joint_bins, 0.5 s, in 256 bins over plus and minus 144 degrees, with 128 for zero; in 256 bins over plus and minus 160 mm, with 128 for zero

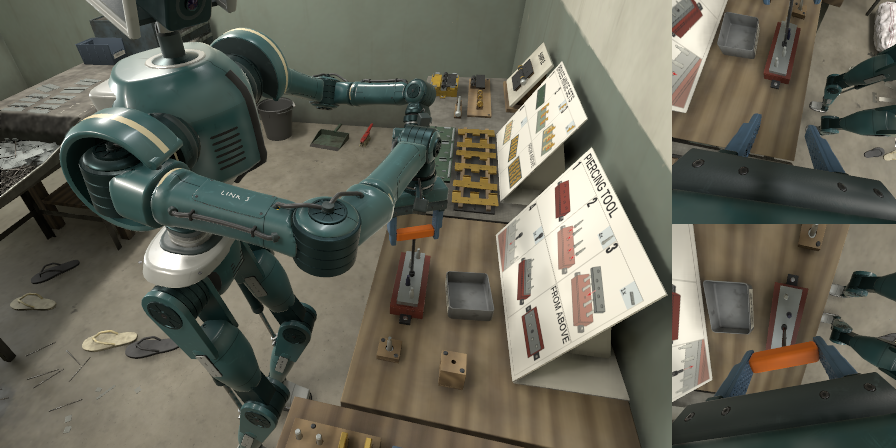R joints 82 7 -89 84 -99 89 143, 450 37 976, 2 -1 -100, -92 -40 -1, 79. L joints 25 57 -23 104 94 -85 117, 419 259 970, 1 -57 -82, -100 -1 -1, 62. Torso joints 462. Base. Camera 498 -650 1548, -23 75 -62, 97 25 -6

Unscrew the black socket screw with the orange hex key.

127 128 128 127 127 127 132 150 128 128 128 128 128 128 128 143 128 128 128 128
